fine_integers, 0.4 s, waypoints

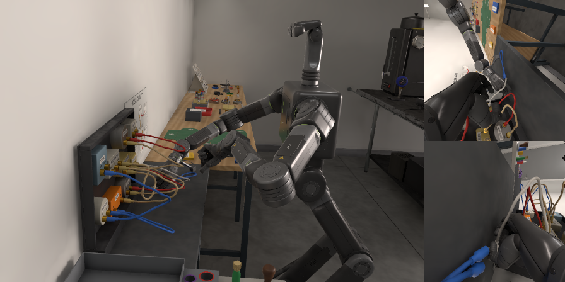R 578 -33 821, 68 25 -69, -34 94 0, 6, tips 17 32 106, 18 62 107, 6 43 72, -10 40 64, -21 39 58. L 390 100 983, 72 0 -69, -1 100 0, 13, tips 17 -28 106, 17 -67 108, 6 -43 74, -10 -40 66, -21 -39 60. Base. Camera 309 1445 1513, 3 -96 -29, -100 -4 4
57759,-3291,82148,-4101,23076,1736,602,1705,3157,10580,1807,6168,10696,628,4349,7150,-962,4044,6352,-2145,3934,5757,39038,9978,98300,-154,23389,0,1258,1729,-2762,10619,1719,-6701,10794,640,-4339,7406,-974,-4017,6584,-2145,-3869,5960,0,0,0

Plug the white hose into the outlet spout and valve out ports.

57938,-3323,82405,-3766,23419,1507,1067,1705,2857,10680,1707,6568,10796,628,4349,7350,-960,4047,6630,-2145,3934,5957,39090,9981,98285,-155,23390,-6,1285,1732,-2755,10620,1701,-6745,10787,567,-4380,7474,-979,-4012,6575,-2123,-3868,5970,17,-4,-5
